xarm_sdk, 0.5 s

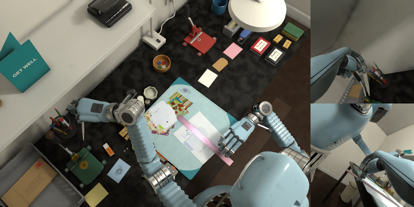R 282 -168 786, 5 62 -79, 6 78 62, 33, tips 16 64 127, 25 114 127, 6 114 127, -11 115 122, -28 118 106. L 787 153 1011, 22 17 -96, -83 -48 -28, 0, tips 17 -86 124, 26 -100 127, 6 -100 127, -9 -65 58, -22 -63 51. Camera 328 245 1958, 27 -29 -92, -75 -66 -1
right.set_servo_cartesian([282.3, -167.7, 786.4, 141.8, 0.0, 175.7])
right.set_gripper_position(262)
right.move_thumb(16.4, 64.4, 126.7)
right.move_index(24.8, 114.1, 127.4)
right.move_middle(6.5, 114.2, 127.3)
right.move_ring(-11.2, 114.6, 122.4)
right.move_little(-27.7, 117.6, 106.3)
left.set_servo_cartesian([786.6, 153.1, 1011.0, -163.9, 2.1, -59.6])
left.set_gripper_position(0)
left.move_thumb(16.8, -85.6, 124.2)
left.move_index(25.8, -100.4, 127.3)
left.move_middle(6.3, -99.6, 127.0)
left.move_ring(-9.5, -64.7, 57.8)
left.move_little(-21.8, -62.9, 50.7)

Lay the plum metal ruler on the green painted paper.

right.set_servo_cartesian([282.3, -148.5, 764.9, 141.8, 0.0, 175.6])
right.set_gripper_position(263)
right.move_thumb(16.4, 63.8, 126.7)
right.move_index(24.7, 114.3, 127.4)
right.move_middle(6.5, 114.4, 127.4)
right.move_ring(-11.2, 114.8, 122.4)
right.move_little(-27.6, 117.8, 106.3)
left.set_servo_cartesian([807.8, 127.7, 1006.0, -165.5, 1.8, -77.0])
left.move_thumb(17.3, -93.1, 121.2)
left.move_index(24.9, -95.3, 125.3)
left.move_middle(6.3, -95.1, 125.0)
left.move_ring(-10.3, -64.3, 58.4)
left.move_little(-21.5, -62.6, 50.8)
